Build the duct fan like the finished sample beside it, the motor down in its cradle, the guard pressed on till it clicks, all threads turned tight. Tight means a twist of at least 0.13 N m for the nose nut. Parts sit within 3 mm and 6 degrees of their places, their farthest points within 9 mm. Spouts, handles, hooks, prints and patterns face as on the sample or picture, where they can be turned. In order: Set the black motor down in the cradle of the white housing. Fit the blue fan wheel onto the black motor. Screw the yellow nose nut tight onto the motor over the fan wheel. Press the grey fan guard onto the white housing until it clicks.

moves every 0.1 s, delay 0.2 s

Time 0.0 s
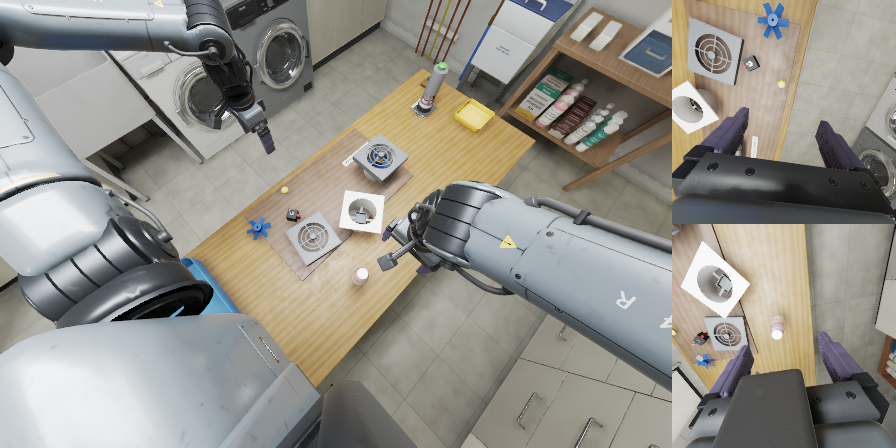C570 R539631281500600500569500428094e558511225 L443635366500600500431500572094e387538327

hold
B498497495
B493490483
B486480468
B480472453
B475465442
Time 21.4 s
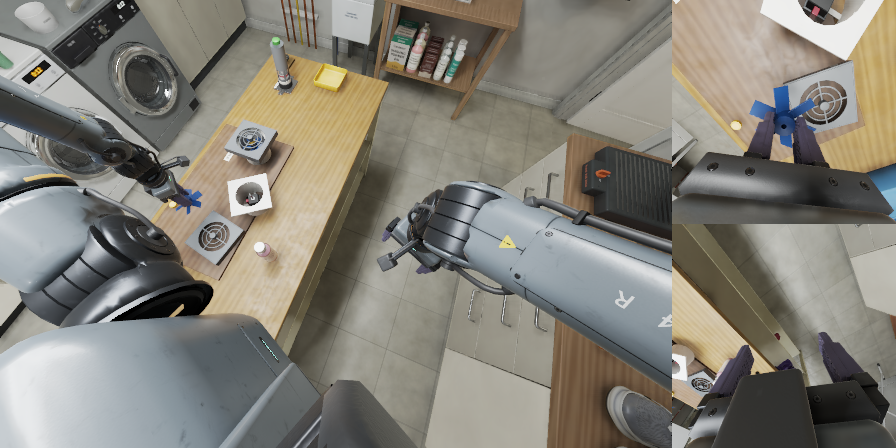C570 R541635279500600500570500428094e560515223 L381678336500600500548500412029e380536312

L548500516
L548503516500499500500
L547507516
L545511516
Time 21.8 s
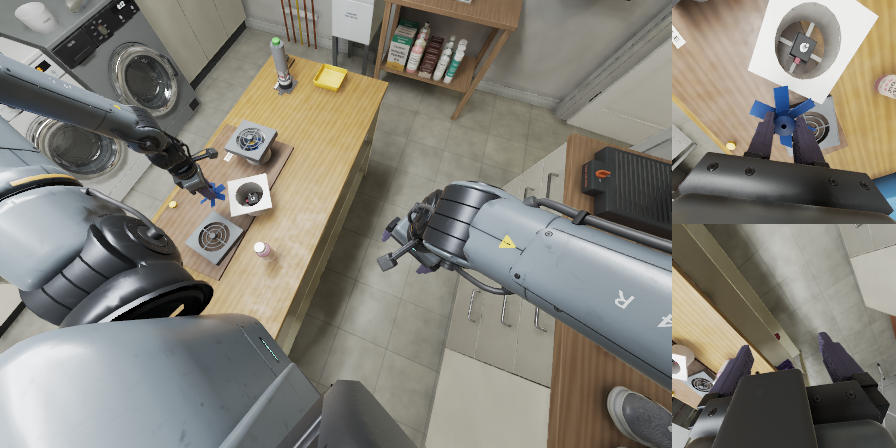C570 R541635279500600500570500428094e560515223 L399678342500600500549500413029e381540315

L540516513
L532520510
L520518507
L509513504
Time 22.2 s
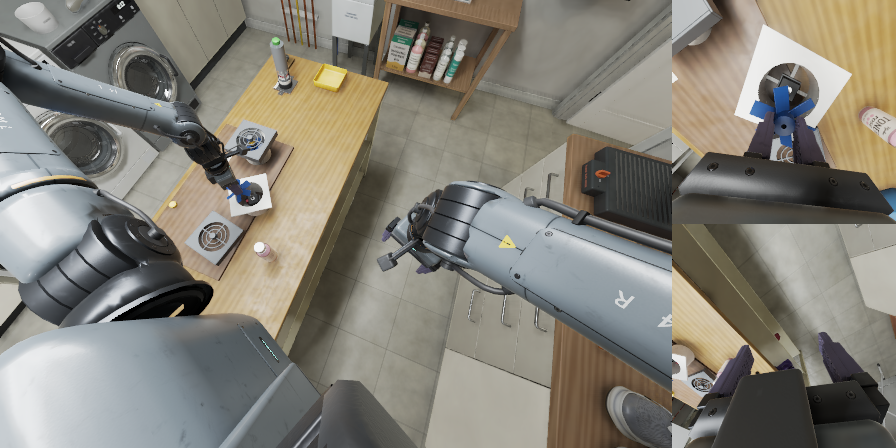C570 R541635279500600500570500428094e560515223 L418686348500600500549500413029e381555321

L503507501
L501502500500499500500
L500500500
hold
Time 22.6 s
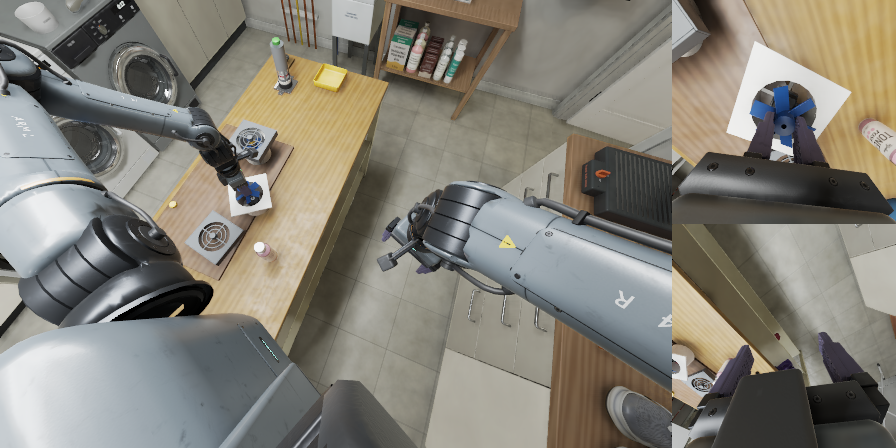C570 R541635279500600500570500428094e560515223 L419689349500600500550500413029e381561322

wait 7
L500500499
hold
hold
hold
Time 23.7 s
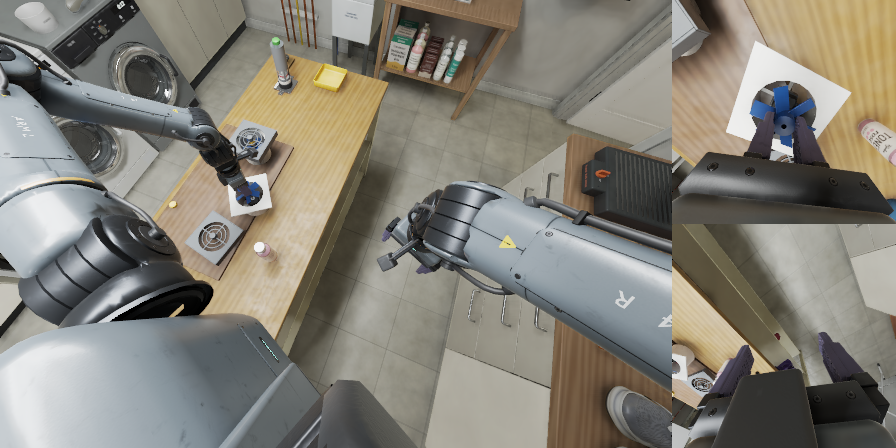C570 R541635279500600500570500428094e560515223 L419689348500600500550500413029e381560322

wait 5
L500504501
L500508501500501500500
L500511500
L500511500
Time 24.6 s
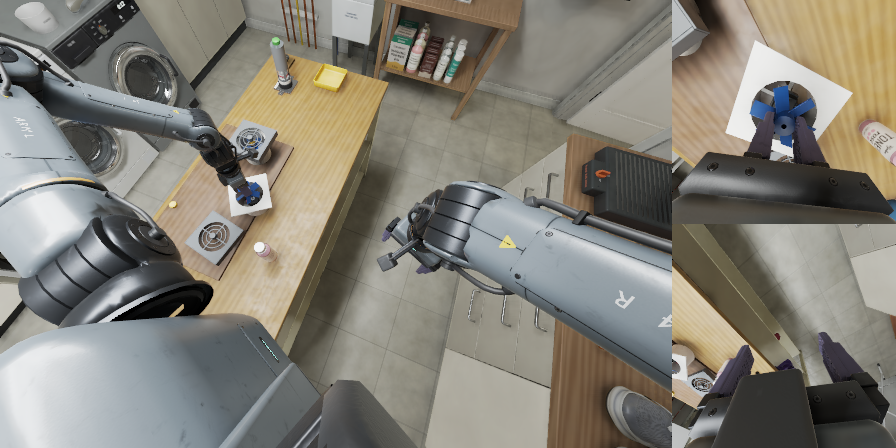C570 R541635279500600500570500428094e560515223 L419690349500600500549500413029e381562322

L500510500
L500508500
L500505500
hold
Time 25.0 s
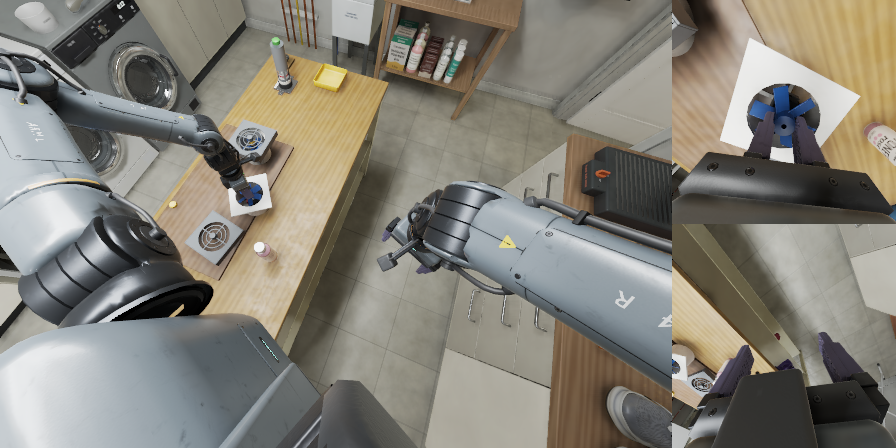C570 R541635279500600500570500428094e560515223 L419694349500600500549500413029e381566323

hold
L500501500
L500499500
hold
hold
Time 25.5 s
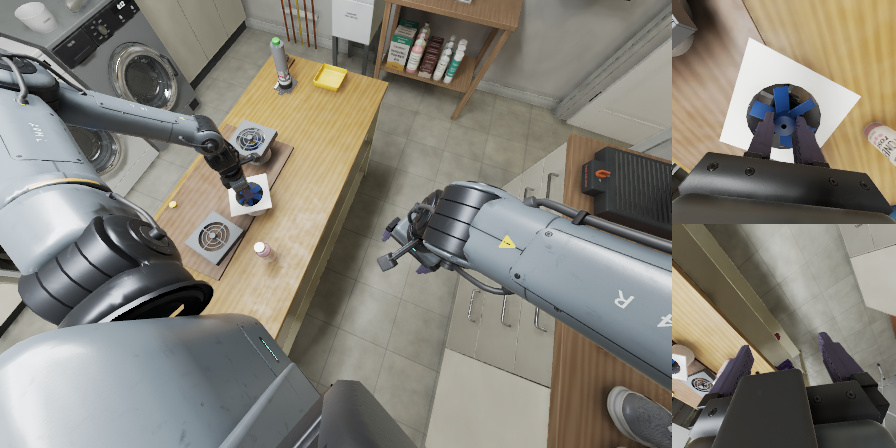C570 R541635279500600500570500428094e560515223 L419694349500600500549500413029e381566323

L500502501
L499504501
hold
hold
L500500500
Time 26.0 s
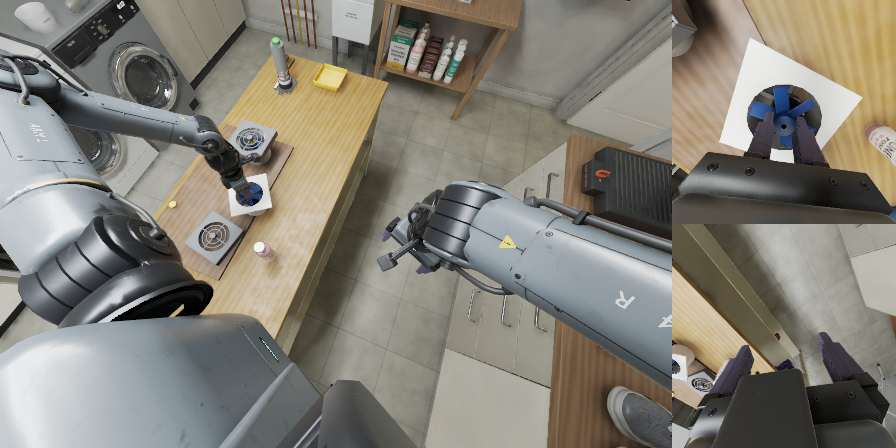C570 R541635279500600500570500428094e560515223 L419695349500600500549500413029e381567323

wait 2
L500503500
L500507500
L500510500
L500511500
L500509500
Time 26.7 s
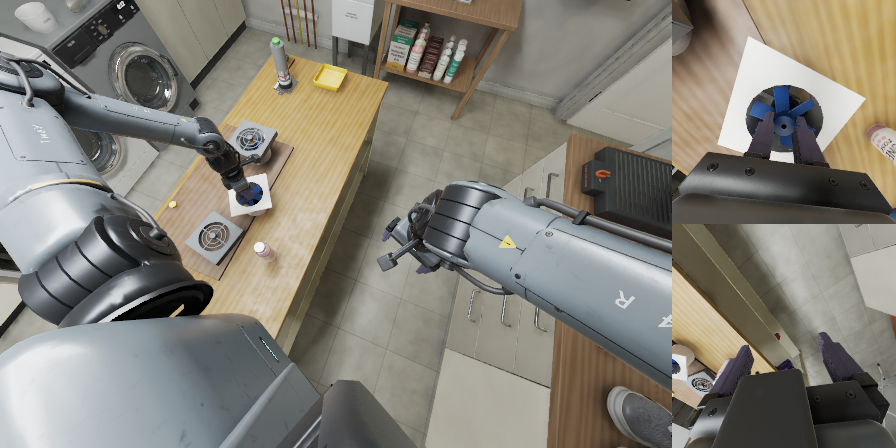C570 R541635279500600500570500428094e560515223 L419697349500600500549500413029e381569323

L500506500500500500516
hold
hold
hold
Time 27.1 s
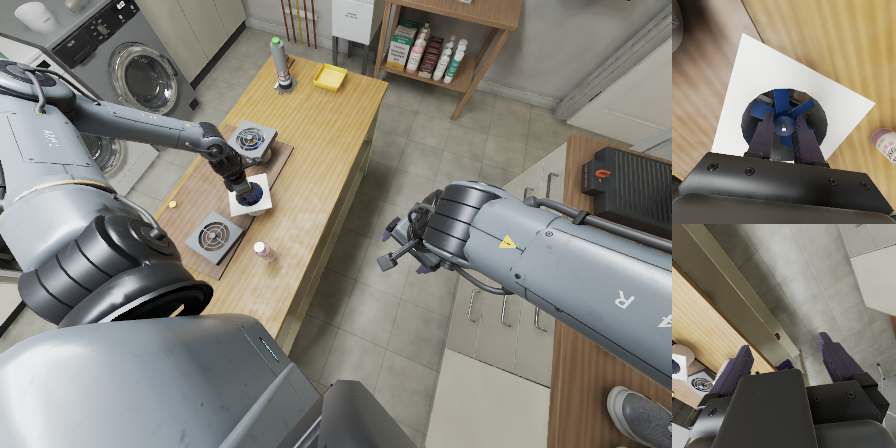C570 R541635279500600500570500428094e560515223 L419701349500600500549500413029e381572323

hold
hold
hold
hold
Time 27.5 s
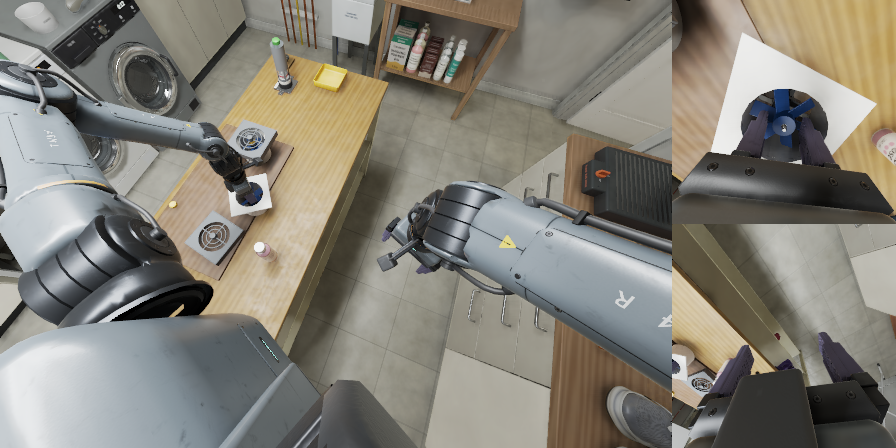C570 R541635279500600500570500428094e560515223 L419701349500600500549500413045e381572323

L500495500
L498488499500499500500
L492478500500495500500
L484473500500488500500
L470477499500477500500
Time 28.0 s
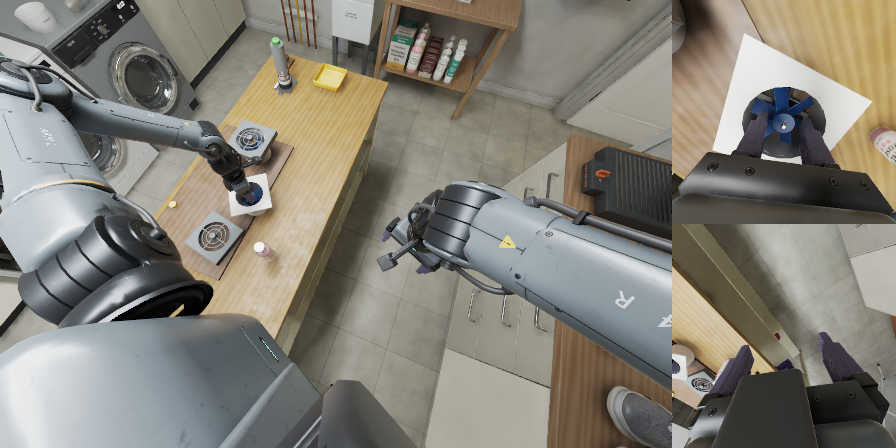C570 R541635279500600500570500428094e560515223 L417695349500600500552500415045e381566323

L457484498500468500500
L451491498500462500500e496474489
L451495499500458500500e494484489
L453499498500457500500
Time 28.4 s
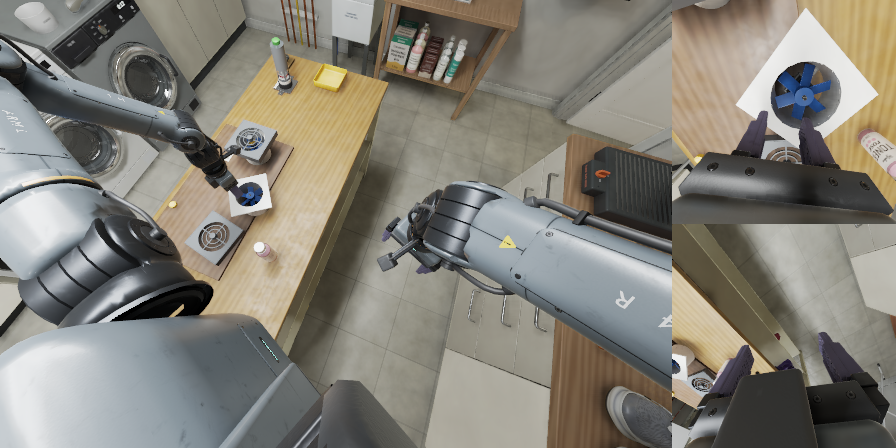C570 R541635279500600500570500428094e561515223 L403688348500600500580500440045e380551319

L453502499500456500500
L455505498500456500500
L456506498500456500500
L456508498501456500500
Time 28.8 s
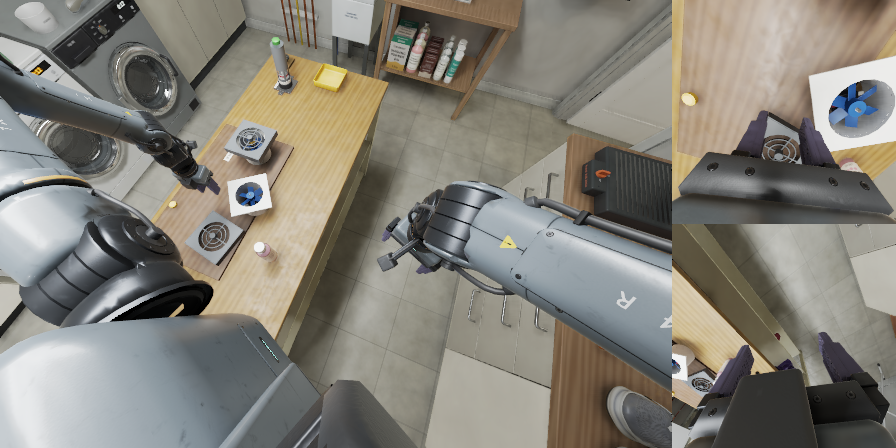C570 R541635279500600500570500428094e561515223 L382688347500600500600500502045e378549316

L455510498501456500500
L455512498500457500500
L454514499500458500500
L454518498500460500500
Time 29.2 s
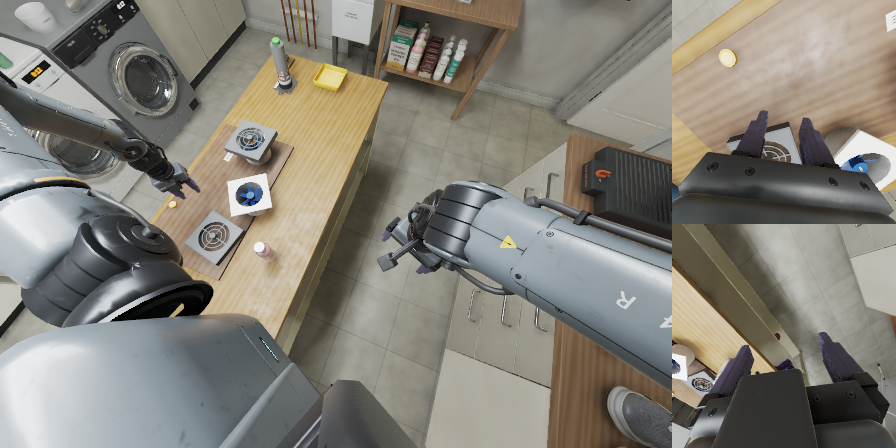C570 R541635279500600500570500428094e561515223 L360692346500600500571500570045e375554315

L456521498500464500500
L462524499500473501500
L469524499500483501500
L481520499500492500500
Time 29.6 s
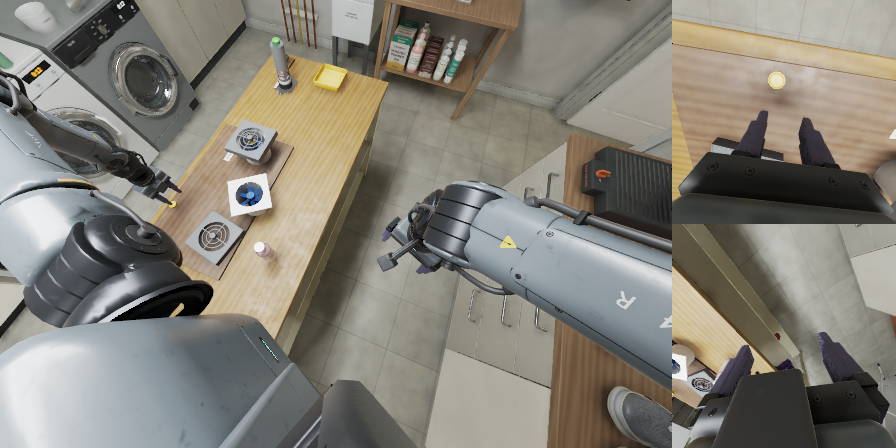C570 R541635279500600500570500428094e561515223 L340701346500600500526500596045e375568317

L490513499
L496507500
L498502500
hold
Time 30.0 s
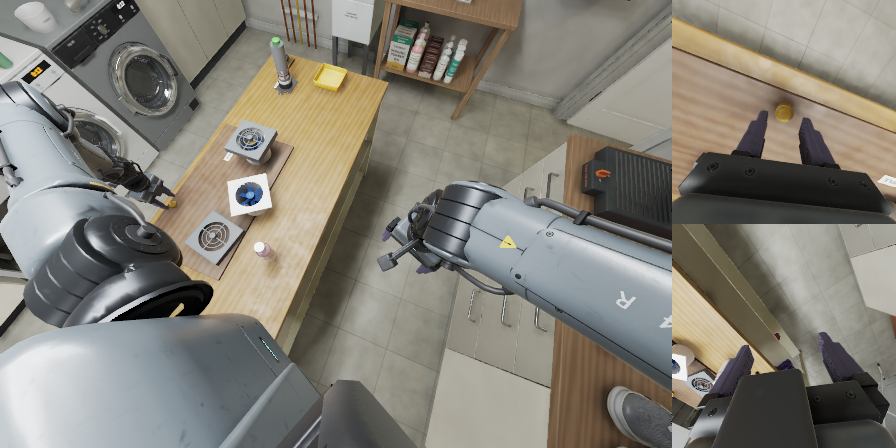C570 R541635279500600500570500428094e560515223 L335708345501600500519500598045e377578319

hold
hold
L500503500
L500507500500501500500
L501512500500502500500
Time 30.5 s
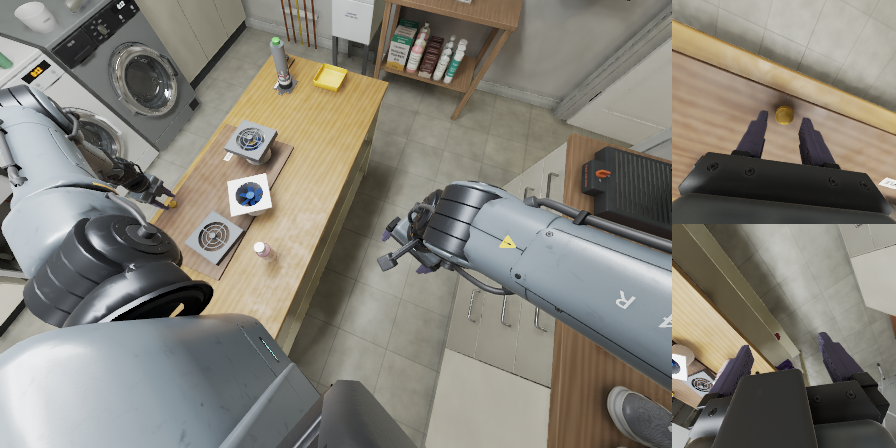C570 R541635279500600500570500428094e560515223 L335708346500600500519500598045e377578319

L501516500500502500500
L500514500
L500509500500500500460
L499504500501500500460
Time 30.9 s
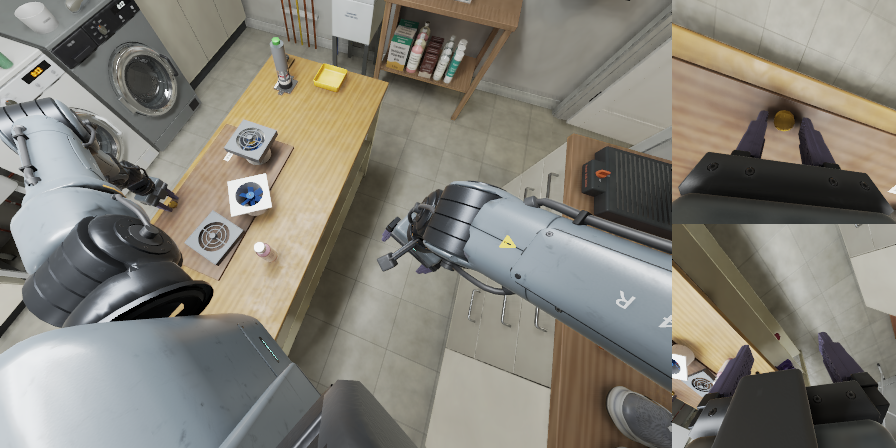C570 R541635279500600500570500428094e560515223 L335714345500600500522500598045e378585319

L499503500501500500460
L500502500500500500460
hold
hold
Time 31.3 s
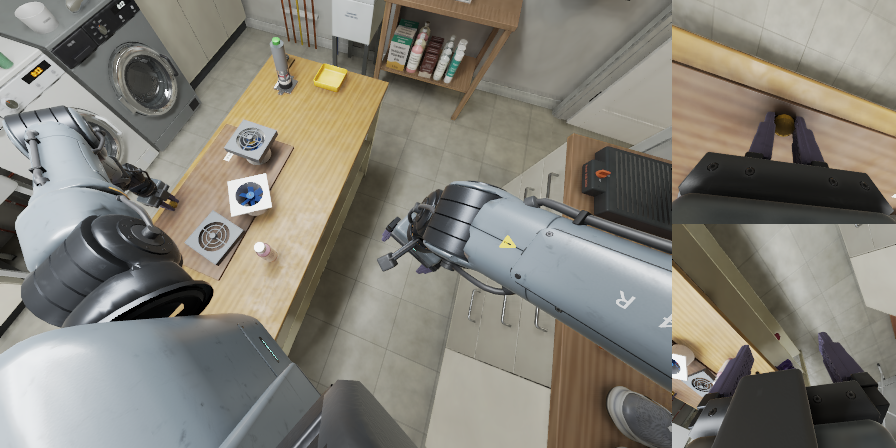C570 R541635279500600500570500428094e560515223 L335715346500600500522500598026e379587319

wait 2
L501494500
L502486500500498500500
L507474502500490501500
L516466501500481500500
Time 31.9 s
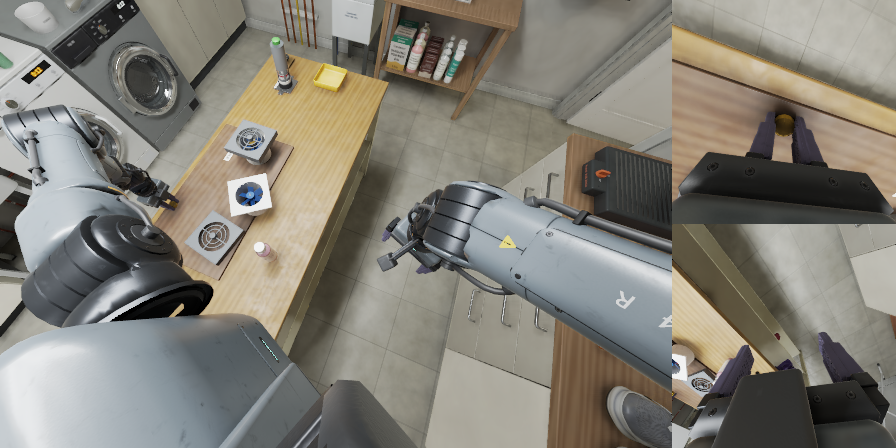C570 R541635279500600500570500428094e560515223 L335713346500600500521500598026e378583319

L527463501500473500500
L537465501499466499500e489453483
L545470501499461499500e489462480
L549475501499458499500
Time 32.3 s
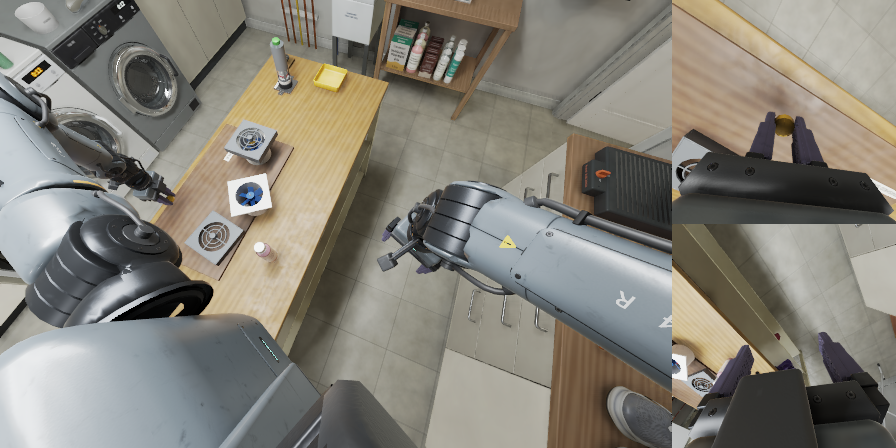C570 R541635279500600500570500428094e560515223 L344699346499600501488499599026e373562314

L551481502499457499500
L552485502500455500500
L553490502500454500500
L554493502500455499500
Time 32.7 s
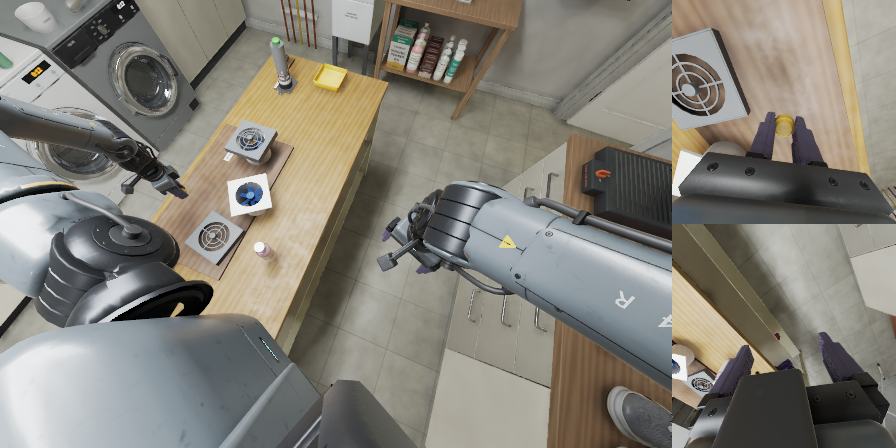C570 R541635279500600500570500428094e560515223 L366689347500600500431500572026e370553308

L555497502499456499500
L554500502499458500500
L554503502500461500500
L553505502500466500500
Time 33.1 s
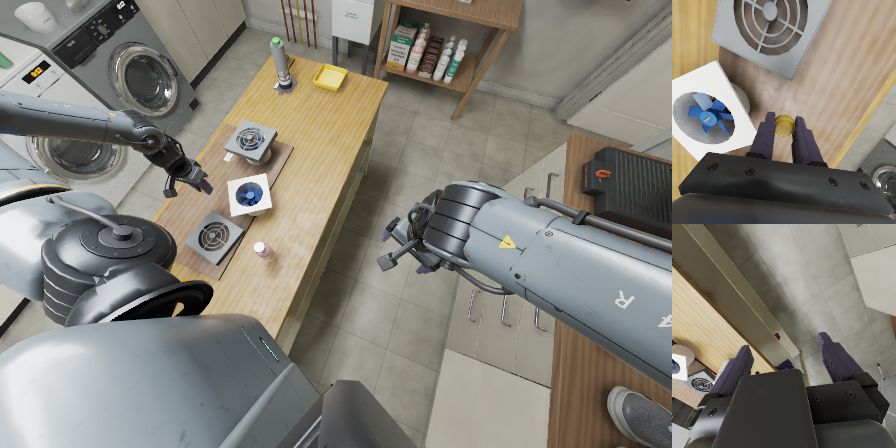C570 R541635279500600500570500428094e560515223 L393686348500600500400500505026e369557309

L550509502500474500500
L543512501500482499500
L529512500500491499500
L516509501500497500500
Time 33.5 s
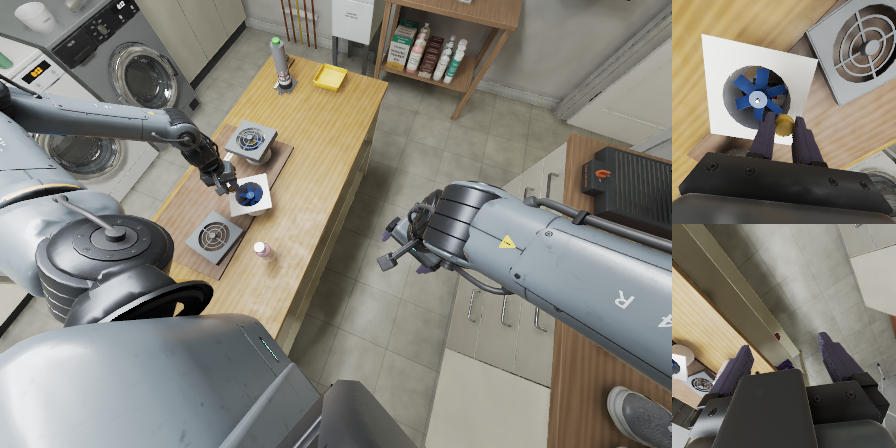C570 R541635279500600500570500428094e560515223 L412689348500600500405500467026e374566316

L507505501
hold
L500500500
hold
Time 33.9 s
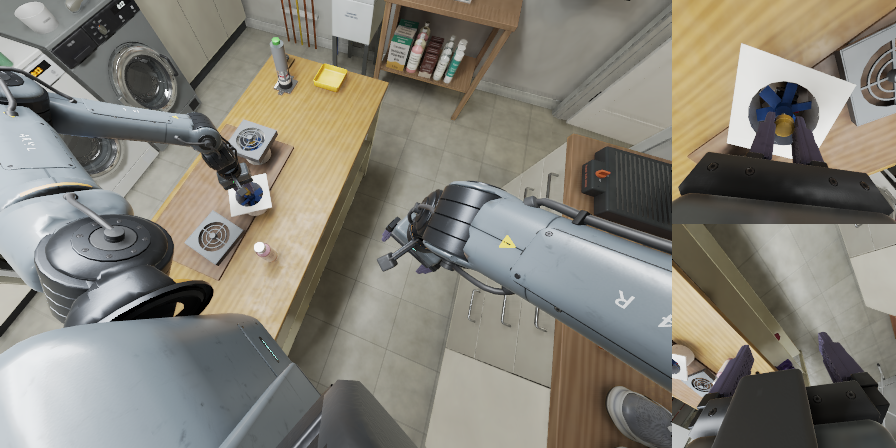C570 R541635279500600500570500428094e560515223 L419692349500600500407500462026e376569319

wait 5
L500503499
L500507499
L500508499
L500508500
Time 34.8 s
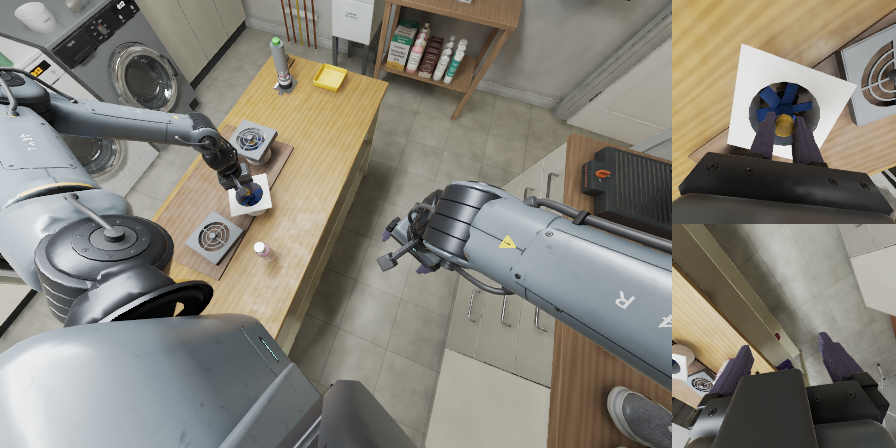C570 R541635279500600500570500428094e560515223 L419694348500600500407500462026e377570319

L500507500
L500506500
L500504500
L500503500
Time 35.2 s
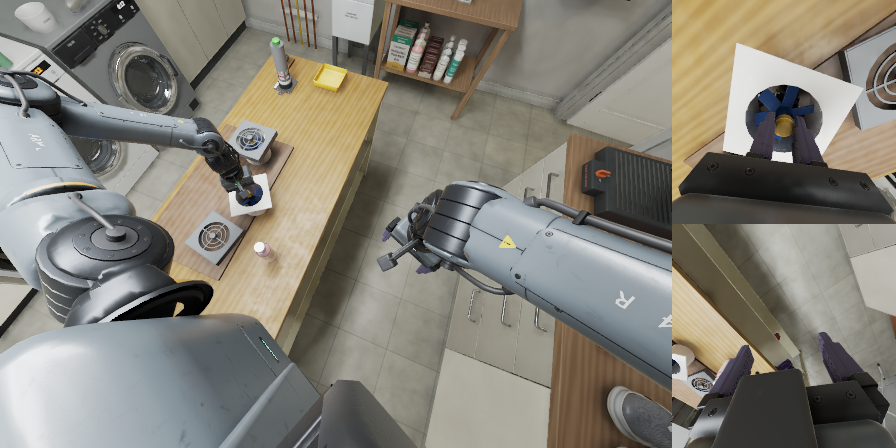C570 R541635279500600500570500428094e560515223 L419696348500600500407500462026e378571320

hold
hold
L500503500500514500500
L500503500500529500500
L499503500500541499500
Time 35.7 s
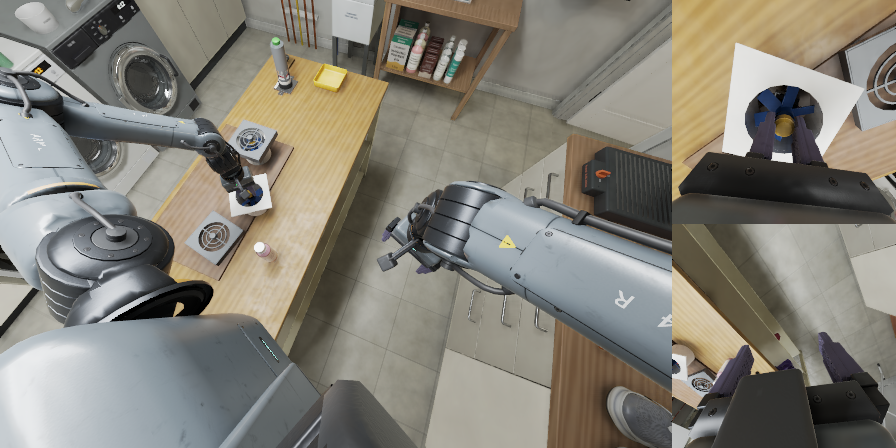C570 R541635279500600500570500428094e561515223 L419697348500600500406500465026e378572320

L499503500500550499500
L499503500500553500500
L499503500501554500500
L499503500501555500500
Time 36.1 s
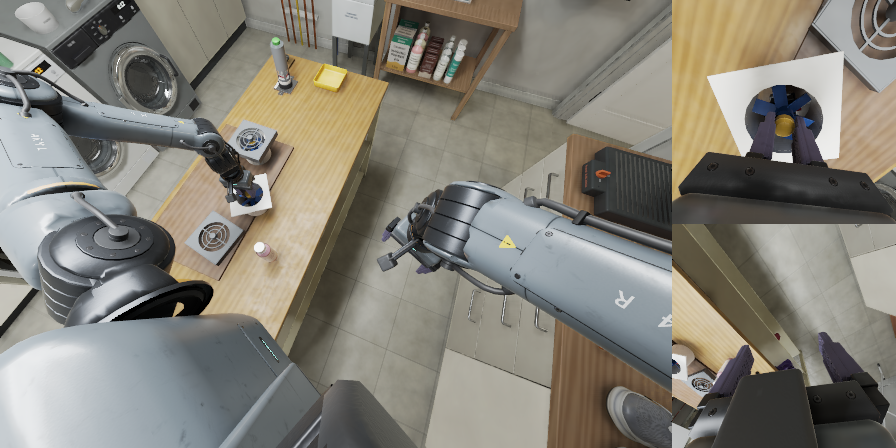C570 R541635279500600500570500428094e560515223 L419697348500600500404500530026e378571320

L499503500500555500500
L499503500500554501500
L499503500500554500500
L499503500500555500500
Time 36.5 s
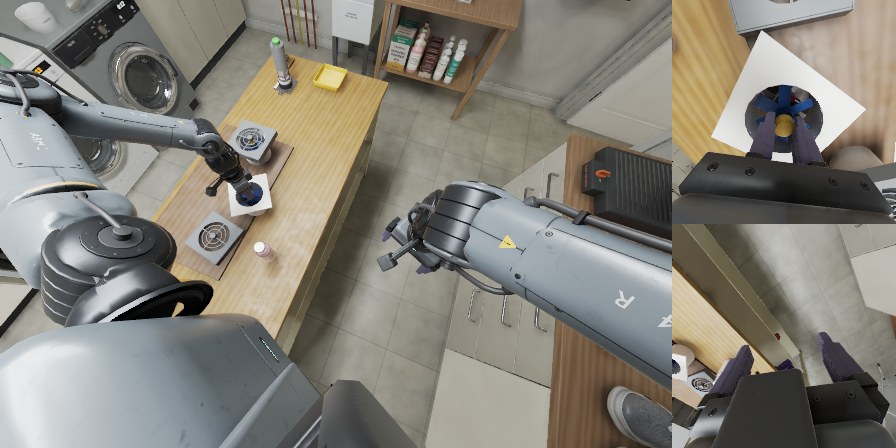C570 R541635279500600500570500428094e560515223 L419697349500600500457500590026e378571320

L499503500500555501500
L499503500501554501500
L499503500501554500500
L499503501500555500500
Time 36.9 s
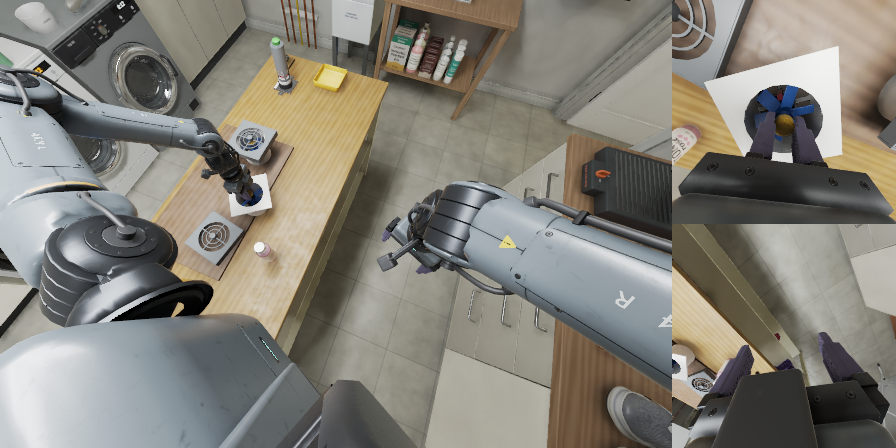C570 R541635279500600500570500428094e560515223 L419697349500600500537500593026e378571321

L499502501500555501500
L499502501501554501500
L500502500501554500500
Re500500500 L500502501501555500500e499504499
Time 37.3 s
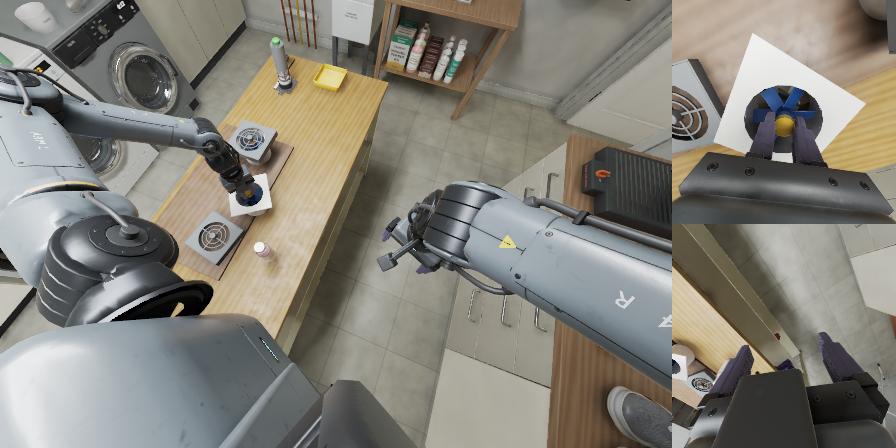C570 R541635279500600500570500428094e560515223 L419697349500600500596500527026e379570321

L500502501501555501500
L500502501501554501500
L500502500501554500500
L500502500501555500500
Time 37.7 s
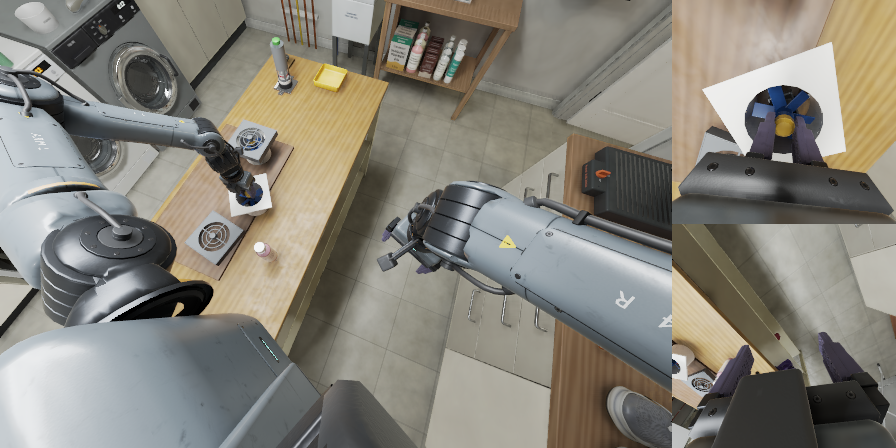C570 R541635279500600500570500428094e560515223 L419697349500600500590500456026e378571321

L500502500501555500500
L500502500501554500500
L500502500501554500500
L500502500501555500500
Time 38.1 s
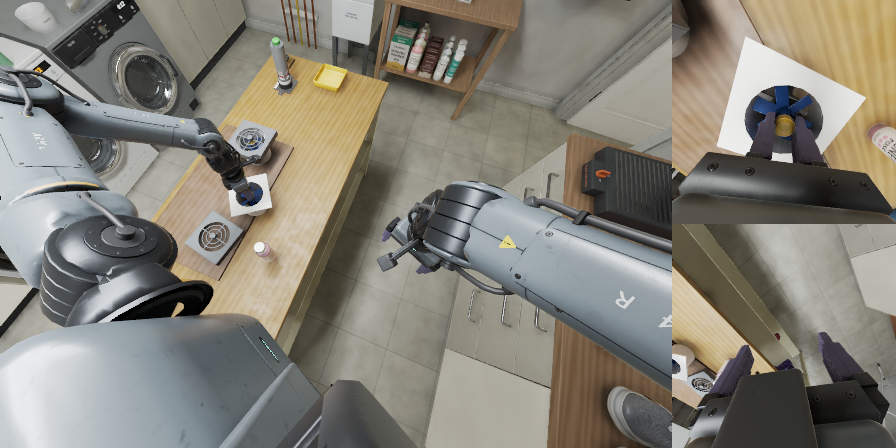C570 R541635279500600500570500428094e561515223 L419697349500600500529500404026e378571321

L500501500500553500511
L500501500500540500500
L500501500501526499500
L500501500501514499500
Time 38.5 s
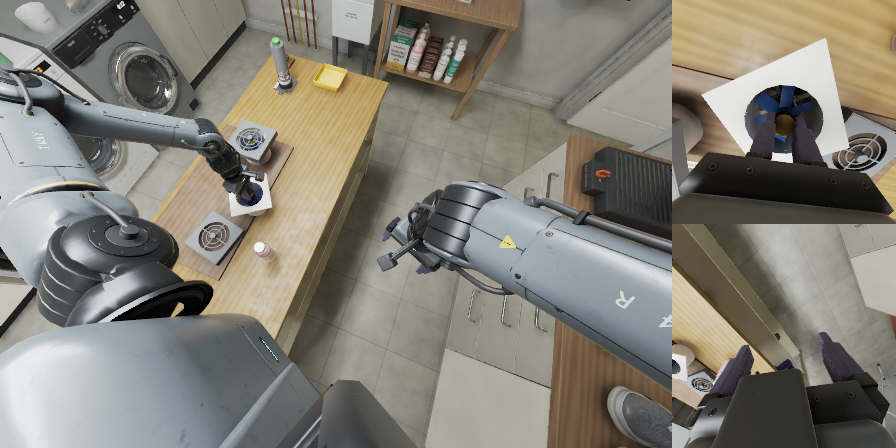C570 R541635279500600500570500428094e561515223 L419697348499600500453499412026e379571321

hold
L501500500
hold
hold
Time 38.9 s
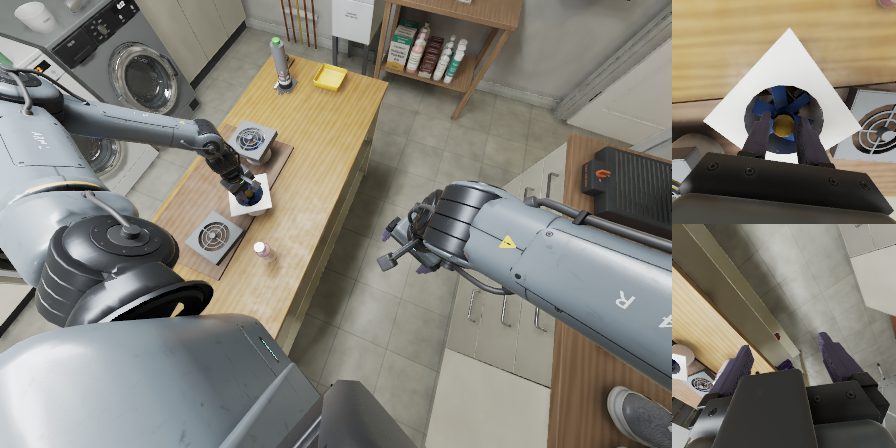C570 R541635279500600500570500428094e560515223 L419697348500600500438500421037e379571321

hold
L500500500500486500500
L500500500500471500500
L500500500500460500500
L500500500499452500500
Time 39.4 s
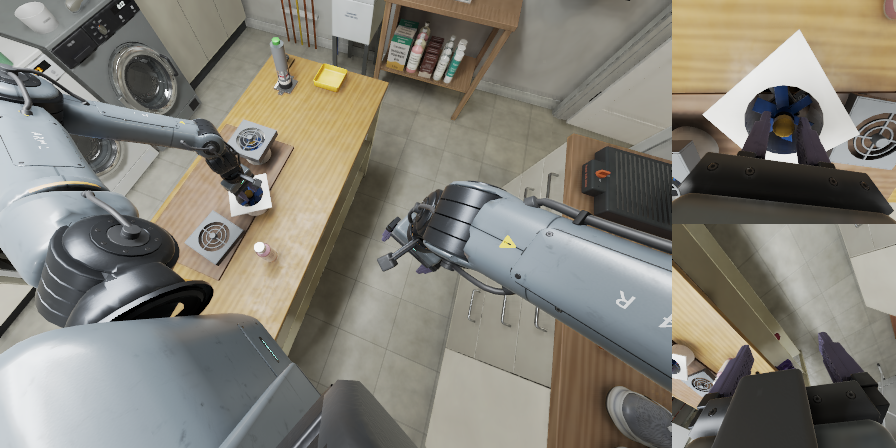C570 R541635279500600500570500428094e560515223 L419697348500600501464501407037e379570321

L500500500499448500500
L500500501500447500500
L500500500500447500500
L499500500500447500500
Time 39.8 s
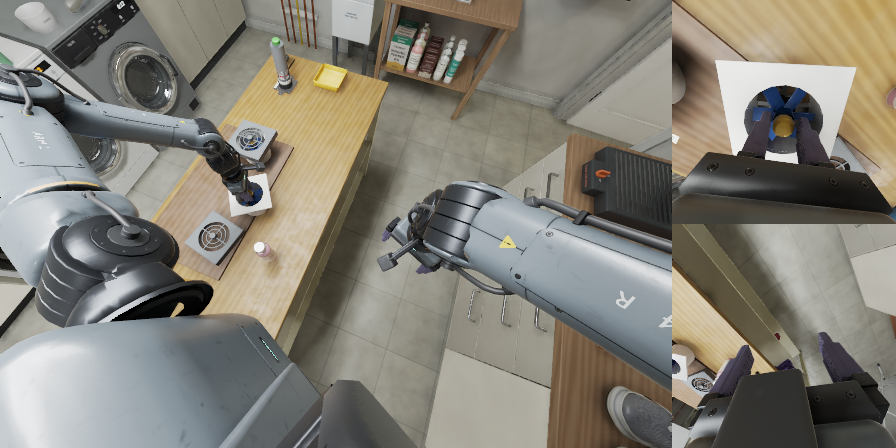C570 R541635279500600500570500428094e560515223 L419697349500600500532500405037e379571321

L499500500500447500500
L500500500500447500500
L500500500500447500500
L500500500500447500500
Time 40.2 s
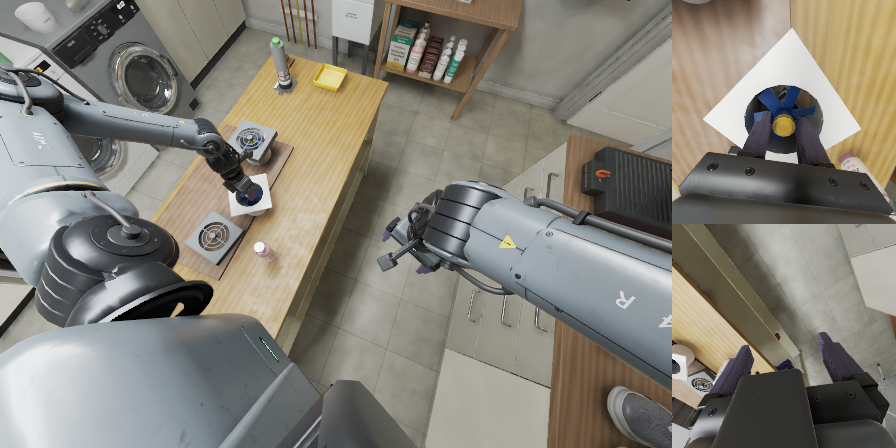C570 R541635279500600500570500428094e560515223 L419697349500600500591500457037e379571321

L500500500500447500500
Re500500500 L500500500500447500500e498503498
L500500500500447500500
L501500501500447500500
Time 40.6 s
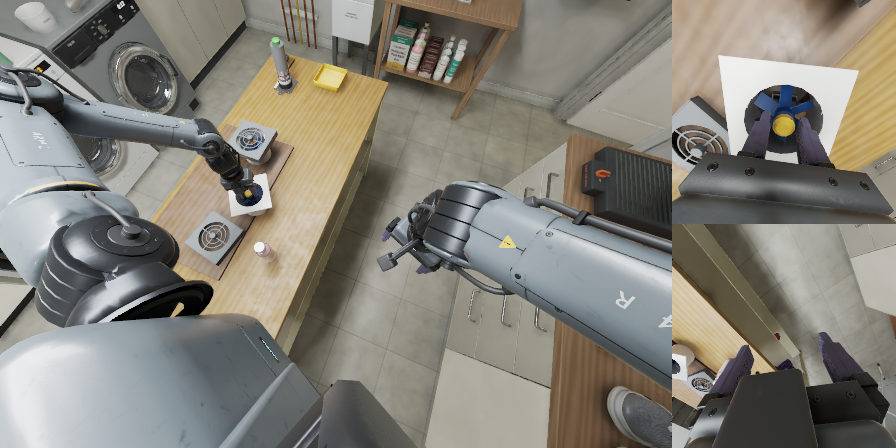C570 R541635279500600500570500428094e560515223 L419697348500600500593500536037e378571321

L499501500499447500500
L500500500500447500500
L500500500500447500500
L500500500500447500500
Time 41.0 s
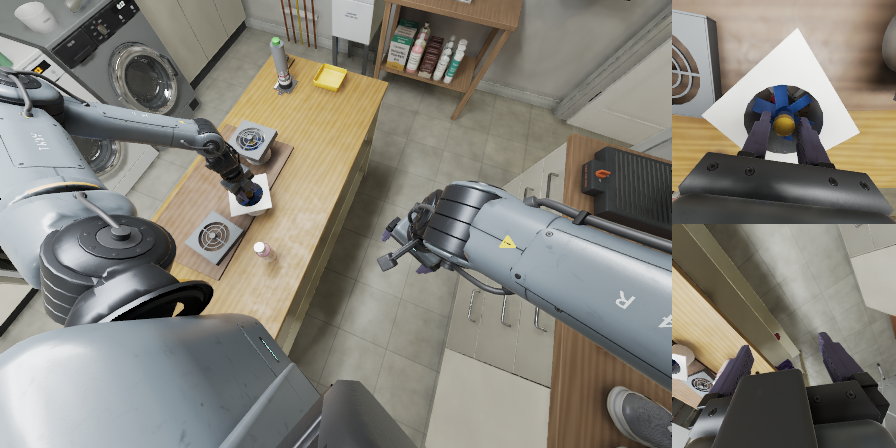C570 R541635279500600500570500428094e560515223 L419697349500600500538500593037e378571321

L500500500500447500500
L500500500500447500500
L500500500500447500500
L499500500500447500500
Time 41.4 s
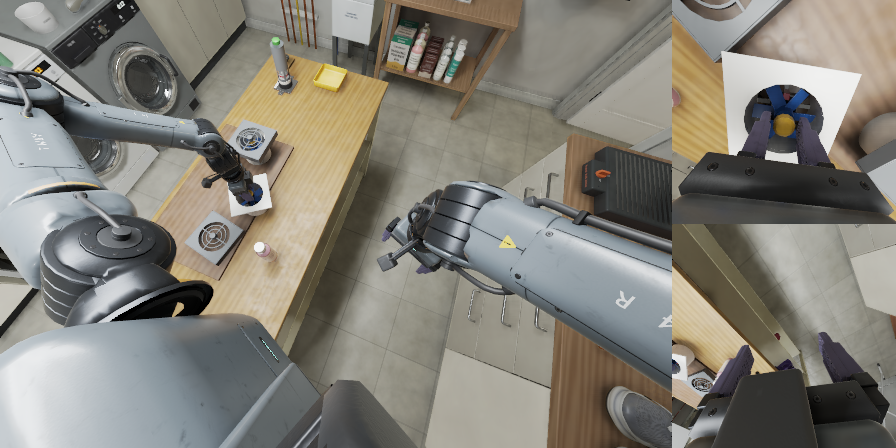C570 R541635279500600500570500428094e560515223 L419697349500600500450500586037e378571321

L500500500500447500500
L500500500500447500500
L500500500500447500500
L499500500500450500463
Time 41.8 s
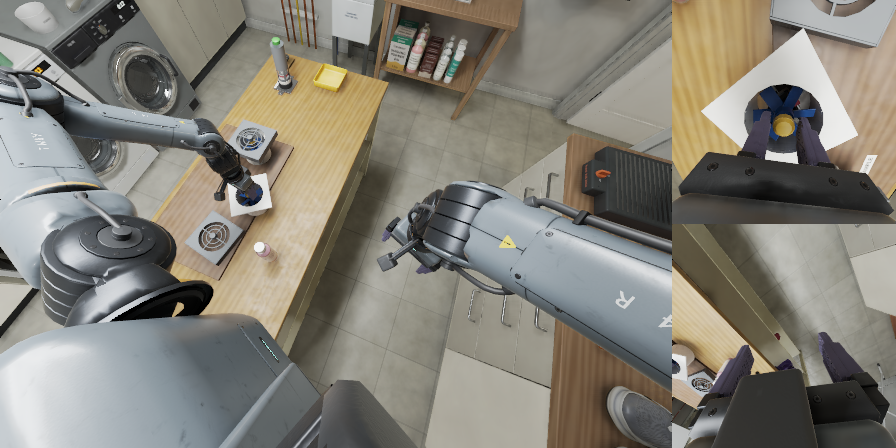C570 R541635279500600500570500428094e560515223 L419697349500600500406500533037e378571321

L500500500500465500500
L500500500500482499500
hold
L499500500500499500500
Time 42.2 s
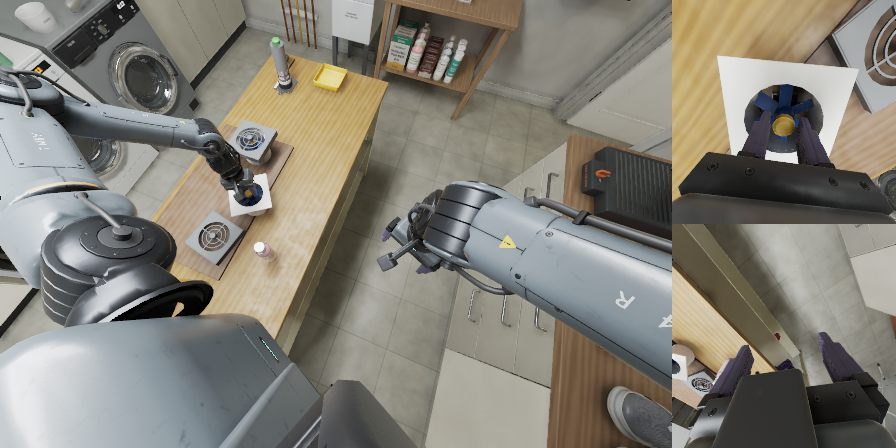C570 R541635279500600500570500428094e560515223 L419697349500600500402500479036e378571321

L500500500
hold
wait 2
L500500500500513500500
L500501500500527500500
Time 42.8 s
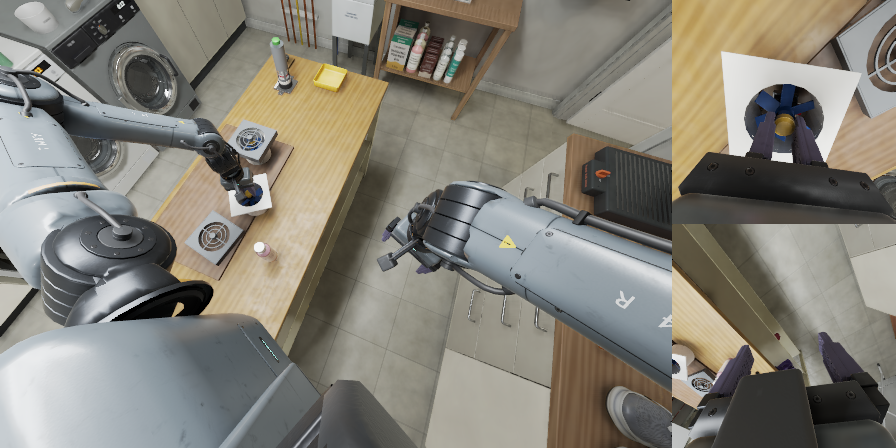C570 R541635279500600500570500428094e560515223 L419697349500600500402500479026e378571321

L500501500500538500500
L500501500500546500500
L500502500500550500500
L500502500500551500500
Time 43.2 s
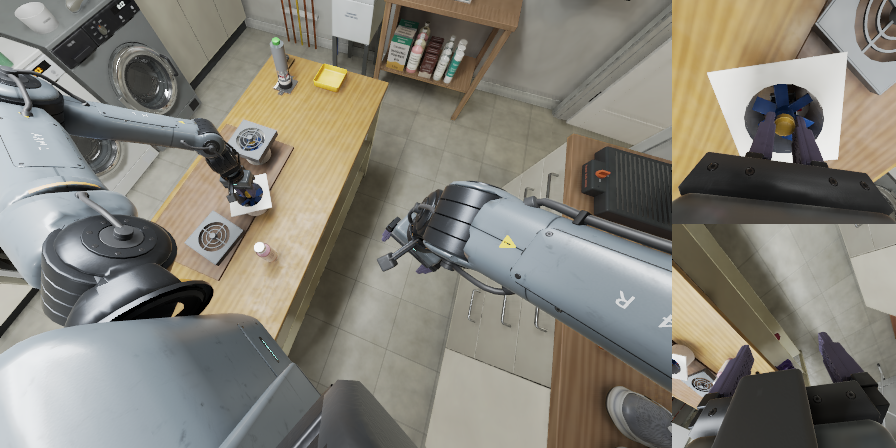C570 R541635279500600500570500428094e560515223 L419697349500600500406500533026e378571321

L499502500500551500500
L499502500500550500500
L499502500500550501500
Re500500500 L499502500500551501500e499504499
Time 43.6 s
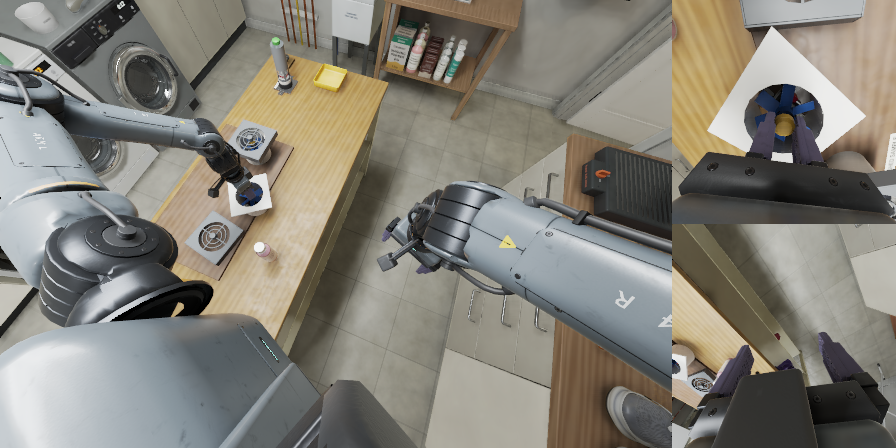C570 R541635279500600500570500428094e560515223 L419697349500600500447500585026e378571321

L499502500500551500500
L499502500500551500500
L499502500501550500500
L499502500501550500500
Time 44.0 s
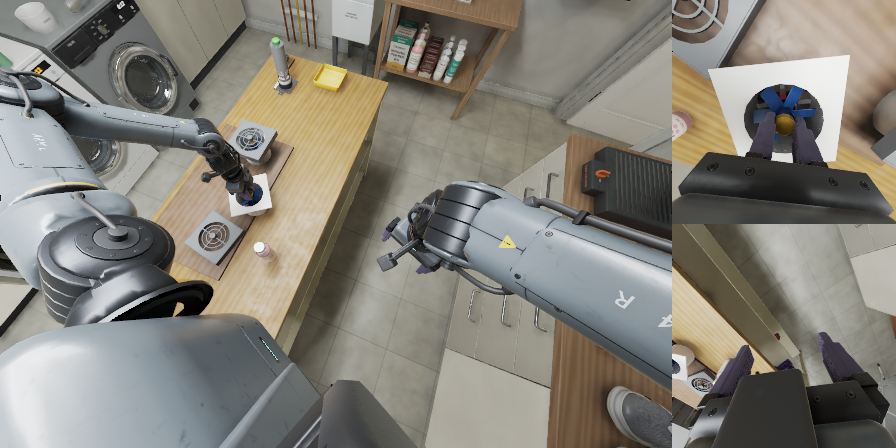C570 R541635279500600500570500428094e560515223 L419697349500600499521500598026e378572320

L499502501500551500500
L499502501500551501500
L500502501501551500500
L499502501501551500500
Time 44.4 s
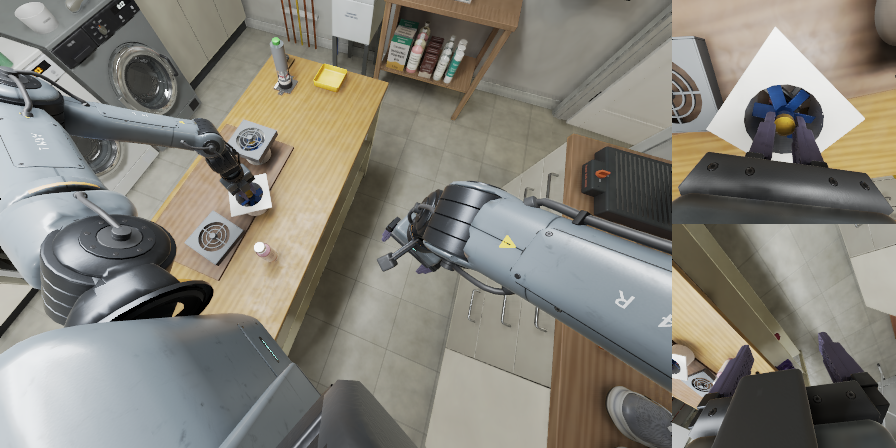C570 R541635279500600500570500428094e560515223 L419697349500600499583500555026e378571321

L500502501501550500500
L500502501501550500500
L500502501500551500500
L500502501500551500500
